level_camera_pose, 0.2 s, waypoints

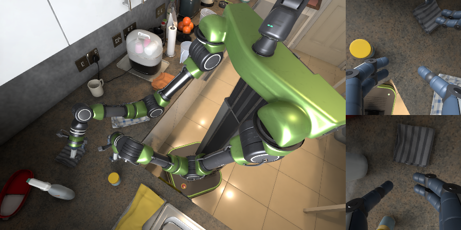R -396 854 312, -27 96 -12, 6 14 99, 34, tips 0 -26 145, 12 24 146, -12 25 147. L -226 821 305, -42 91 1, -43 -21 88, 50, tips 0 34 145, 12 -33 146, -12 -33 147. Base. Camera 1903, 7 84 54, 100 -9 0
R401714328473596488506514599034t500500500i500500500m500500500 L443705326458591501457479588050t500500500i500500500m500500500 B500500500

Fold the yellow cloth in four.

R402713328473596488506514599034t500499501 L444705327458591501457479588049 B454474550
